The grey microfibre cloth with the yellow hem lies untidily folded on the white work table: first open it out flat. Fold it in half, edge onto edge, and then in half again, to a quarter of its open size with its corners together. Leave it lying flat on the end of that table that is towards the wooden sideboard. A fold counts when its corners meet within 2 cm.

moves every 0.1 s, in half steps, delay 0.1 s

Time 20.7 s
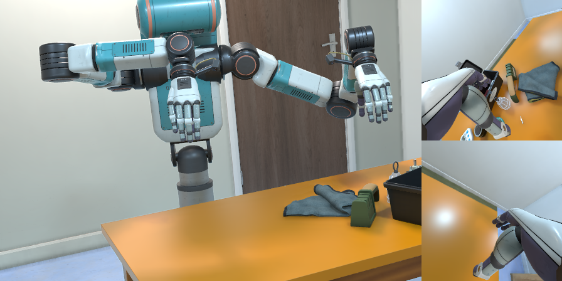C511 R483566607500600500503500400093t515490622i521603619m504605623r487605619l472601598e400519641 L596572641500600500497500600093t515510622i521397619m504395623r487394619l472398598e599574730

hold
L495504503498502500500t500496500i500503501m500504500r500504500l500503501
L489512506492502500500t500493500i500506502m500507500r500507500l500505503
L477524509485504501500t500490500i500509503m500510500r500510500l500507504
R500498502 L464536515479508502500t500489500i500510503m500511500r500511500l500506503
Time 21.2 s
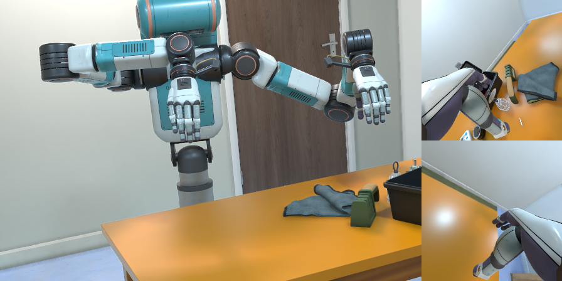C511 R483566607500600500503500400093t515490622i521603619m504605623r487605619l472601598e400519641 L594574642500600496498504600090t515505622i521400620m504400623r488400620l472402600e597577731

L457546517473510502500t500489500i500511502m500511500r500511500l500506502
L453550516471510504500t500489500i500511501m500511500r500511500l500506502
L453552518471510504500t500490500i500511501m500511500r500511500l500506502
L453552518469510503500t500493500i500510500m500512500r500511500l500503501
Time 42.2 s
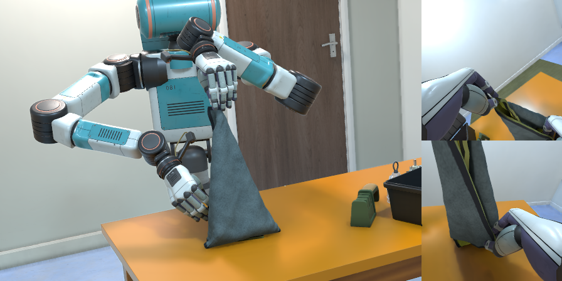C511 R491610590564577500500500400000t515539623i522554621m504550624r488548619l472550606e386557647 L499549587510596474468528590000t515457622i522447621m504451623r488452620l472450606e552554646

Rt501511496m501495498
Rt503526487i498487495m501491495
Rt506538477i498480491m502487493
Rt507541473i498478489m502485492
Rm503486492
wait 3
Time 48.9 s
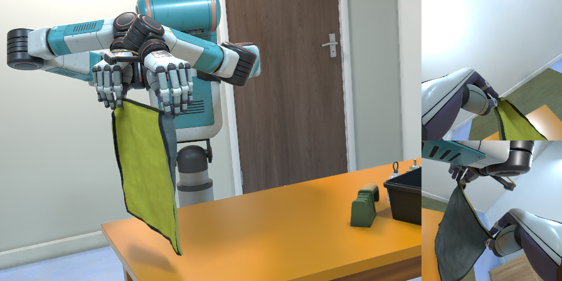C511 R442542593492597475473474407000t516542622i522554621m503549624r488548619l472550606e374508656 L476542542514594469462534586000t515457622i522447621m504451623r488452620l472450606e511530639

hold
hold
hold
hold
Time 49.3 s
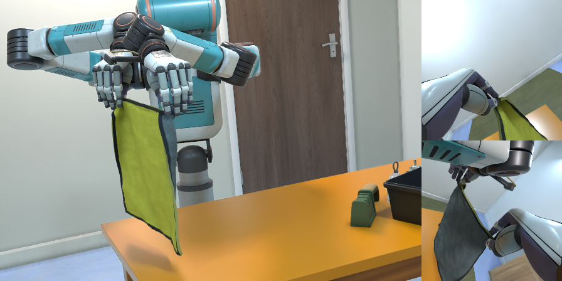C511 R442542593492597475473474407000t516542622i522554621m503549624r488548619l472550606e374508656 L476542542514594469462534586000t515457622i522447621m504451623r488452620l472450606e511530639

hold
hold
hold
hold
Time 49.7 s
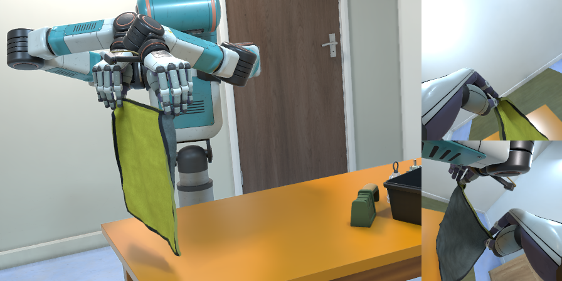C511 R442542593492597475473474407000t516542622i522554621m503549624r488548619l472550606e374508656 L476542542514594469462534586000t515457622i522447621m504451623r488452620l472450606e511530639

R502502502 L504500501
R507512506500502500500 L509512506502498500500
R514526511 L518528510502494500500e529510498
R530550521498504500500 L533548518503490503500e546524496
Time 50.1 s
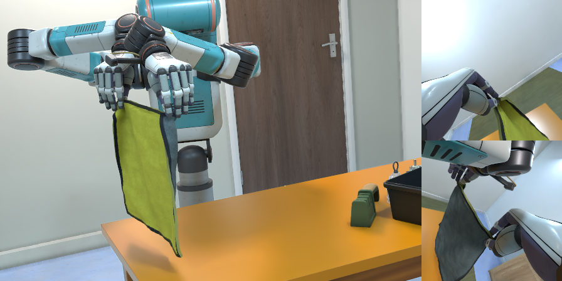C511 R443544593492597476473474407000t516542622i522554621m503549624r488548619l472550606e375509656 L477544543514594470461533586000t515457622i522447621m504451623r488452620l472450606e512531639

R543568530498506500500 L545566526505486503500e554542498
R552574534500506500500 L554576532505482503500
R557574539500504500500 L559576538505480503500
R558576542500504500500 L561576540507480504500
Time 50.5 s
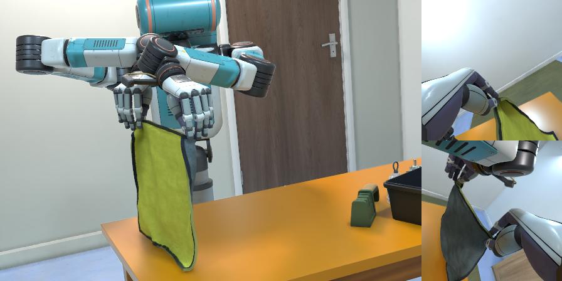C511 R451557599491596475469474409000t516542622i522554621m503549624r488548619l472550606e382513650 L485557548515595473453531583000t515457622i522447621m504451623r488452620l472450606e523539639

R560574542500504498500e569512466 L563574540507480504500
R560572542e575486474 L563574540507480506500
R560568542502502500500e587484476 L564574543507480506500e556546516
R560568542502504500500e595490478 L564572543507480506500e553542522
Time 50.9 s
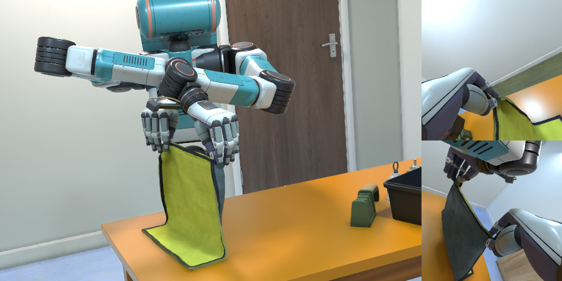C511 R466576609491597476467474409000t516542622i522554621m503549624r488548619l472550606e397515642 L500575558515597481439524575000t515457622i522447621m504451623r488452620l472450606e535551641

R560568542e593510479 L565570541505480505500e548542523
R560570544502502498500 L564572543507480506500e548544525
R560570542502502498500 L562572542507480506500e547542529
R562568542 L565568541507480506500
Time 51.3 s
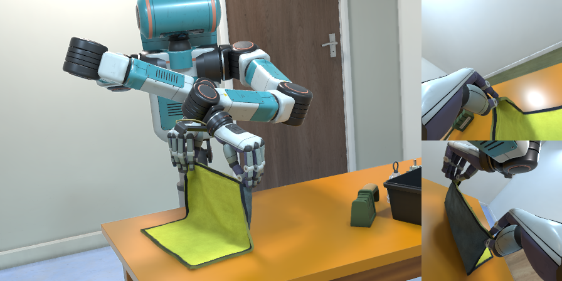C511 R480592618491597477465475410000t516542622i522554621m503549624r488548619l472550606e417518637 L514591567513598488427518566000t515457622i522447621m504451623r488452620l472450606e547561646

R564566545500502500500 L566566543507478508500
R566562545e576574500 L568564544506476510500
R568560546e560600505 L570560544508476510500
R568558546e556620516 L570556546508476510500
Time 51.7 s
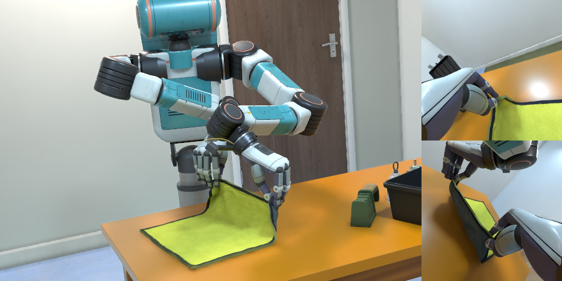C511 R495606628490597477464475410000t516542622i522554621m503549624r488548619l472550606e436532636 L528606577508599494416510553000t515457622i522447621m504451623r488452620l472450606e557569654

R566554545e552608524 L566554545508476512500
R555548539e550572525 L557548537506480510500
R541540529e542542522 L543540528503484505500
R523526517e524524513 L525526516502488502500
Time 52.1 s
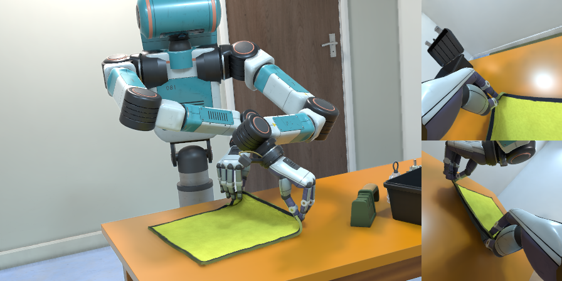C511 R508618637490597478464475410000t516542622i522554621m503549624r488548619l472550606e448554641 L542618586501600499408501539000t515457622i522447621m504451623r488452620l472450606e566575662

R510514508e508516508 L511514506
L503504503502498500500
L500500502
R500500500
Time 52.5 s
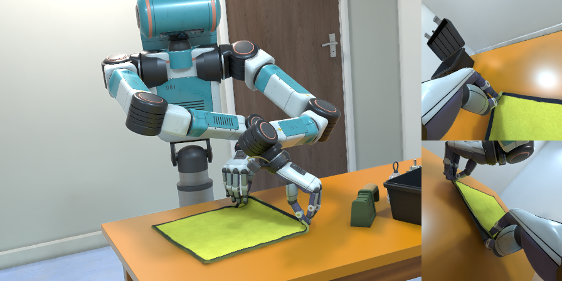C511 R510621638490597477464475410000t516542622i522554621m503549624r488548619l472550606e451558643 L544621588500600500406500535000t515457622i522447621m504451623r488452620l472450606e567576664

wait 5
L500498498
hold
L500500500
hold
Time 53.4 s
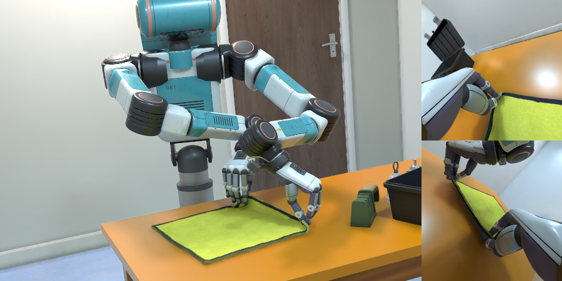C511 R510621638490597477464475410000t516542622i522554621m503549624r488548619l472550606e451558643 L544621587500600501406500535000t515457622i522447621m504451623r488452620l472450606e567576664

Rt505534478i498481491m502490494r500503501l499502501 Lt506466478i497518492m501510494r500497500l499498501
Rt501513492i499497499m501506499r499511502l498511502 Lt502488493i498502499m500494499r499486501l497489502
R500498502t499485500i500516502m500523500r499522502l499522502 Lt500514499i500486502m499478500r499478501l498477502
Rt499475500i500521502m500528500r500524500l500524501 Lt500527500i500480502m499473500r500475500l500476501
Rt498470501i499522501m500524499r501516499 Lt501529500i499477502m500476500r501481499l502483499
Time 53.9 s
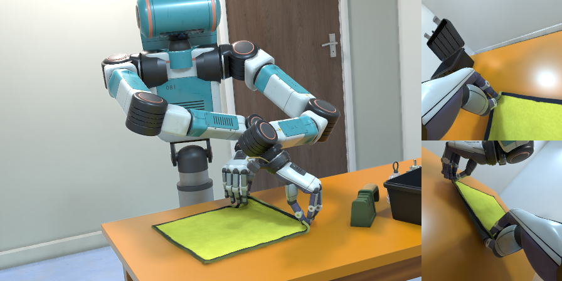C511 R510621638490597477464475410000t516543620i521559622m504555623r487558621l470560608e451558643 L544621587500600500406500535000t514458621i522444621m504444623r487440621l470440608e567577664

Rt499482501i499512500m500511499l501509499 Lt500518500m501488499r501490498l501491499
Rt500494500i500504500r500506499l502505499 Lt500506500i499494500l501495499
Lt500499500
Ri500499500 Lm500501500
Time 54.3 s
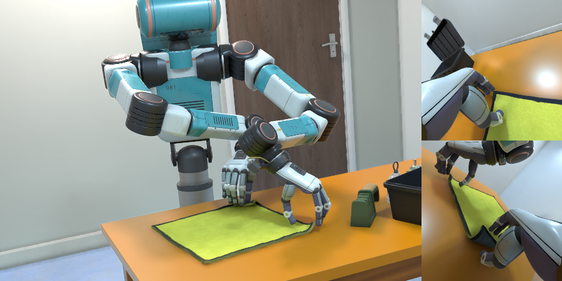C511 R510621638490597477464475410047t515516622i521579623m504578623r488574620l472578607e451558643 L544621587500600500406500535047t515484622i521422623m504422623r488422619l471422607e567577664

Rt500501500m500499500l500501500
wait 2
R502500502
L502498500
R500498502
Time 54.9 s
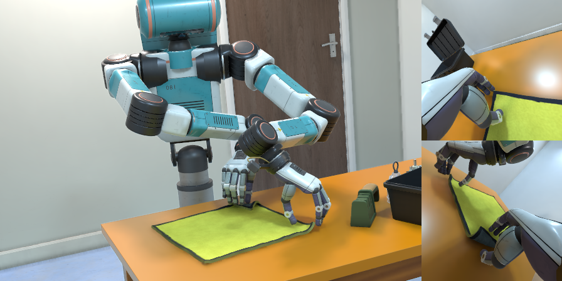C511 R510621638490597477464476410045t515518622i521578623m504577623r487578620l472579607e451558643 L544621587500600500406500535045t515482622i521423623m504423623r488422619l472421607e567577664

R500496502 L502496502
R501490504e505486497 L503490503
R503480507e509472496 L506480501
R502470509e510464494 L508470502
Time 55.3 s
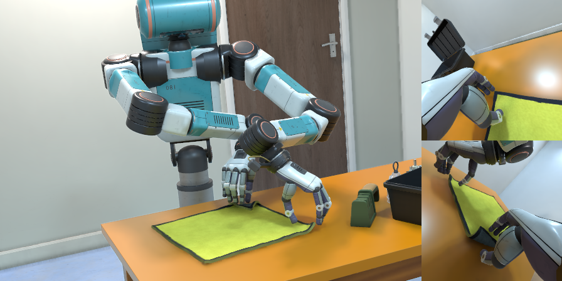C511 R510620639491597477464475410045t515518622i521578623m504577623r487578620l472579607e452556643 L545620587500600500406500535045t515482622i521423623m504423623r488422619l472421607e568576664

R500462508e508458493 L507462504
R492464498502496498500e488466489 L505464505500504500500
R480472477506488499500e455480482 L499470512498512500500
R465480455508480500500e417498476 L491484521500520500500
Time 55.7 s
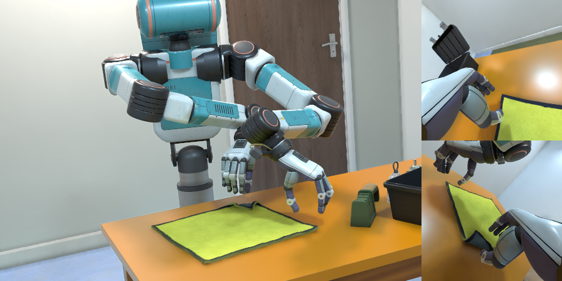C511 R510613640491597478465476409045t515518622i521578623m504577623r487578620l472579607e452548641 L546613588500600500407500536045t515482622i521423623m504423623r488422619l472421607e570573664

R451486436509472498500e393486474 L484492525500526500500
R441492425511468496500e382462478 L479496528500530500500
R438492421513468497500e380454488 L479496530500530500500
R441494422513468499500 L481498533500530500500
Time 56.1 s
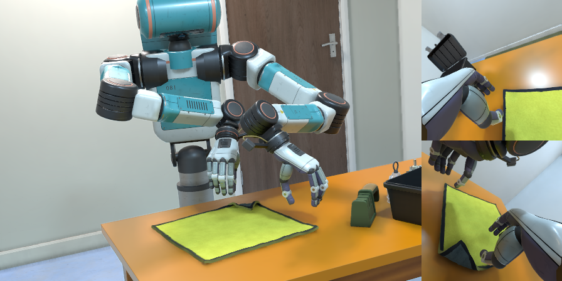C511 R500610627496599484483483403045t515518622i521578623m504577623r487578620l472579607e431544636 L543610593500600500415500553045t515482622i521423623m504423623r488422619l472421607e576573669

R445498422511468498500 L478500534500530500500
R447504425508468500500 L474504535502528500500
R450510428508468500500 L471510537502526500500
R454516430506466499500 L469514538500524500500e516500520
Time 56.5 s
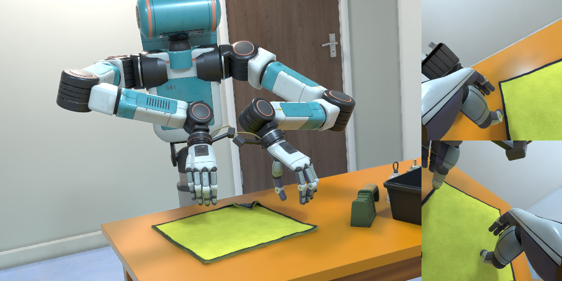C511 R488610610500600492508492401045t515518622i521578623m504577623r487578620l472579607e407537637 L538611601500600500429500571045t515482622i521423623m504423623r488422619l472421607e581573674

R456518431506466501500 L469514540500524500500e515500518
R457518433506468501500e456506515 L467514540500522502500e513502517
R461516436506468501500 L469516538500522502500
R467514446504472501500 L475512531500520500500
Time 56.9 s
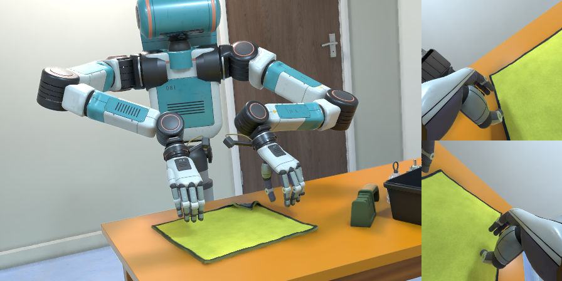C511 R478614594500600497533498406045t515518622i521578623m504577623r487578620l472580607e395536640 L531614609500600500443500582045t515482622i521423623m504423623r488422619l472421607e584573679

R478508462502482500500 L483508523502512500500
R486504481500490500500 L489504512502506500500
R493500492
L500498502
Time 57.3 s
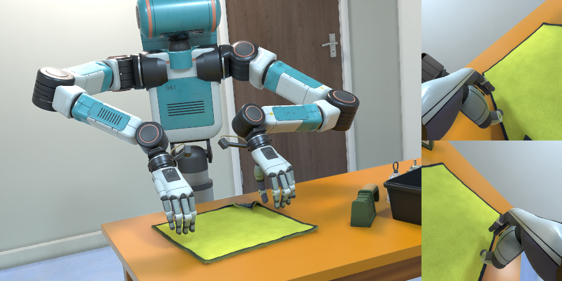C511 R472616585500600500547500412045t515518622i521578623m504577623r487578620l472580607e393535641 L527616614500600500453500588045t515482622i521423623m504423623r488422619l472421607e585574681

hold
hold
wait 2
R502500502
hold
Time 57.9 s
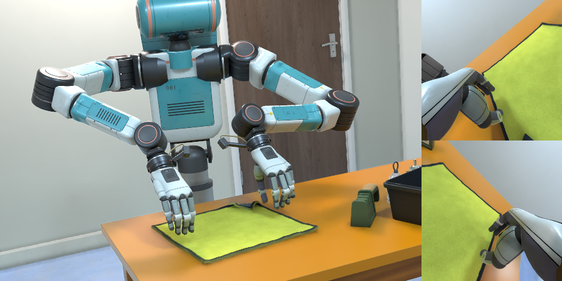C511 R472616585500600499547500412045t515518622i521578623m504577623r487578620l472580607e393535641 L527616614500600500453500588045t515482622i521423623m504423623r488422619l472421607e585574681

hold
R500500500
hold
L498500502500502500500
L492500507504504501500
L485502511507508504500
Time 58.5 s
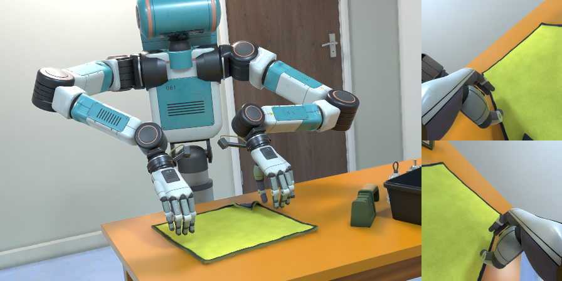C511 R472616585500600499547500412045t515518622i521578623m504577623r487578620l472580607e393536641 L527616614500600500453500588045t515482622i521423623m504423623r488422619l472421607e585574681

L473502519513514505500
L461504528521518509500
L456504533525522509500
L456504533523522509500
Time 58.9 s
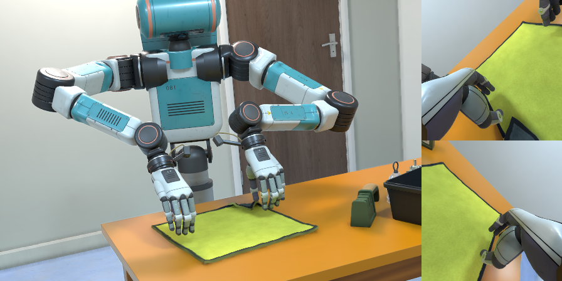C511 R472616585500600499547500412045t515518622i521578623m504577623r487578620l472580607e393536641 L519617620496599513464486592045t515482622i521423623m504423623r488422619l472421607e584574679

L462506533519518508500
L472508533513512505500
L484508533508506502500
L493506533
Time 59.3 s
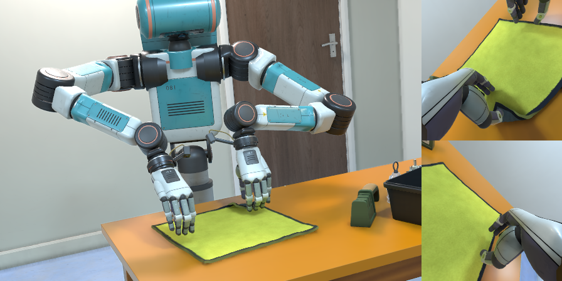C511 R472616585500600499547500412045t515518622i521578623m504577623r487578620l472580607e393536641 L512619628494596526476473593045t515482622i521423623m504423623r488422619l472421607e582576678

L499504534
L501502535
L502498535502502500500e515492514
L502498537504504501500
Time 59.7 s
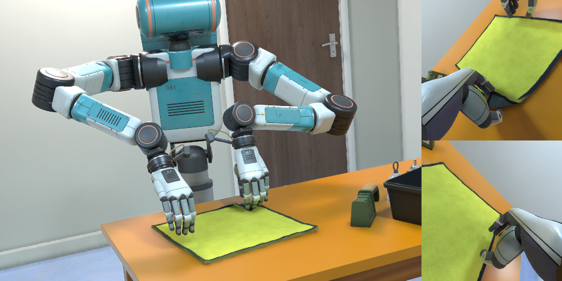C511 R472616585500600499547500412045t515518622i521578623m504577623r487578620l472580607e393536641 L512619635494596527477472593045t515482622i521423623m504423623r488422619l472421607e583577681

L502496539508506502500
L503496542510506502500
L505496542510506502500
L505494544512508503500
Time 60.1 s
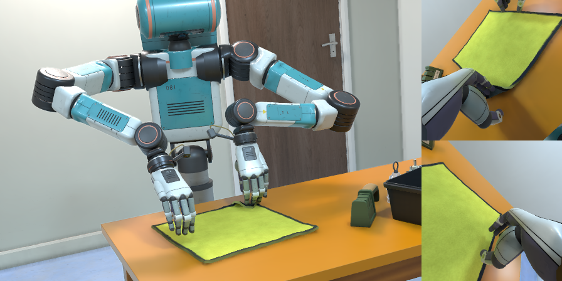C511 R472616585500600499547500412045t515518622i521578623m504577623r487578620l472580607e393536641 L512619643494595532481468593045t515482622i521423623m504423623r488422619l472421607e586575684

L505490542514510503500
L506484536514510503500
L510474519
L513466497502500498500
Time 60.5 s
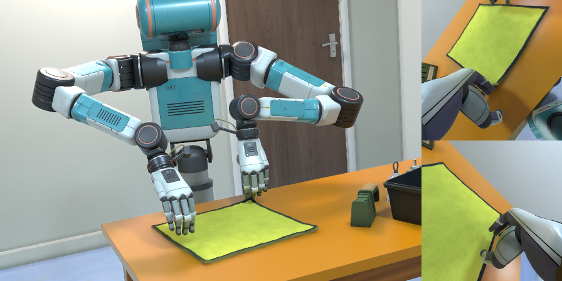C511 R472616585500600499547500412045t515518622i521578623m504577623r487578620l472580607e393536641 L514616653494591542488458590045t515482622i521423623m504423623r488422619l472421607e590573687

L515474469493492496500
L518486445483486494500
L524500429477482493500
L526508420473478492500
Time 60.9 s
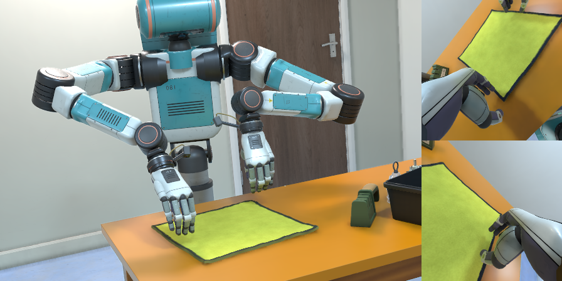C511 R472616585500600499547500412045t515518622i521578623m504577623r487578620l472580607e393536641 L518612644494594533480466592045t515482622i521423623m504423623r488422619l472421607e590570686

L526512418473478492500e492502488
L526512418473478492500
L526512420473478492500
L522512427473480492500
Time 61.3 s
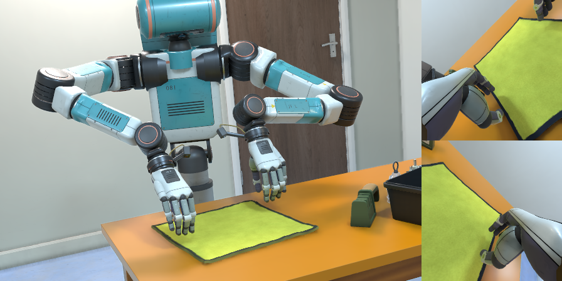C511 R472616585500600499547500412045t515518622i521578623m504577623r487578620l472580607e393536641 L524614625496599513463486592045t515482622i521423623m504423623r488422619l472421607e588571683

L516508444479484493500
L510504465487490495500
L505502485
hold
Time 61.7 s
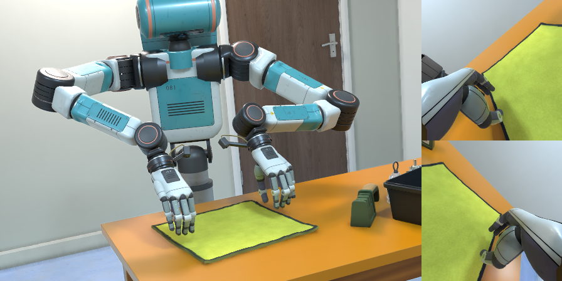C511 R472616585500600499547500412045t515518622i521578623m504577623r487578620l472580607e393536641 L527616614500600501454499589045t515482622i521423623m504423623r488422619l472421607e585574681

L500500500
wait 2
R500502500 L500504502
R500508500 L500508502
R500514500 L502514500
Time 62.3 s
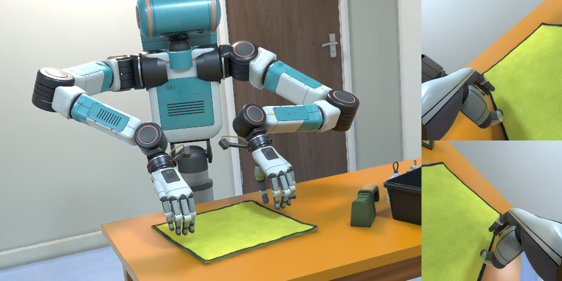C511 R472617585500600499547500412045t515518622i521578623m504577623r487578620l472580607e393536641 L527617614500600500454500589045t515482622i521423623m504423623r488422619l472421607e585574681

R500520500 L502520500
R500522500500502500500 L504522501
R502522500 L502520500
R502516498 L502516500
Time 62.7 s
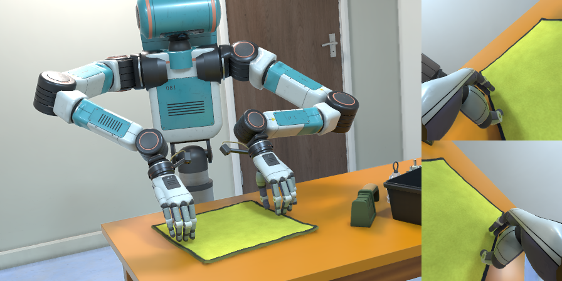C511 R472621585500600500546500411045t515518622i521578623m504577623r487578620l472580607e394539641 L528621614500600500454500589045t515482622i521423623m504423623r488422619l472421607e585576682

R500510500 L500510500
L500504500
hold
R500502500
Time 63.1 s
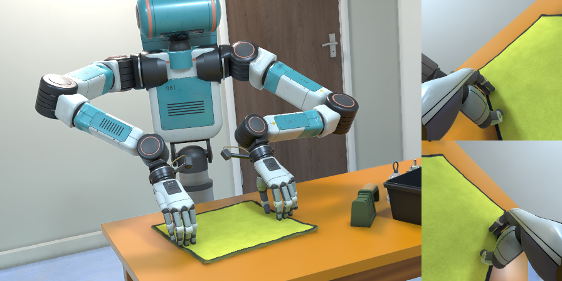C511 R473623585500600499546500411044t515518622i521578623m504577623r487578620l472580607e394540641 L528623613500600500454500589045t515482622i521423623m504423623r488422619l472421607e585576683

hold
Rt500501500i500498500m500499500r500498500l500498500 Lt500499500i500502500m500501500r500501500l500502500
Rt500505500i500495500m500495500r500495500l500495501 Lt500496500i500505500m500504500r500504500l500505501
Rl500496501 Ll500505501
Ri500495500m500495500r500495500l500496501 Lt500496500i500505500m500504500r500504500l500507501
Rt500504500i500495500m500495500r500495500l500495500 Lt500496500i500504500m500504500r500504500l500506500
